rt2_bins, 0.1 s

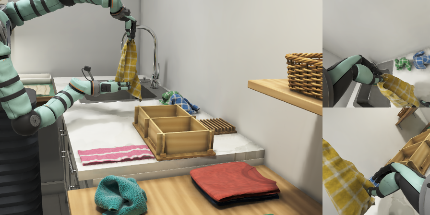R 520 -40 137, 82 57 -3, 57 -82 0, 22, tips 12 22 105, 18 57 105, 3 57 106. L 552 -14 326, 13 12 -98, -76 -63 -18, 0, tips 12 -32 105, 18 -44 106, 4 -43 106. Base. Camera 167 -1450 443, 33 90 -27, 94 -34 3

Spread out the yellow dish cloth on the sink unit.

0 128 128 128 128 128 128 184 128 128 128 128 128 128 128 128 128 128 128 129 128 128 128 255 128 128 128 128 128 128 128 128 128 128 128 128
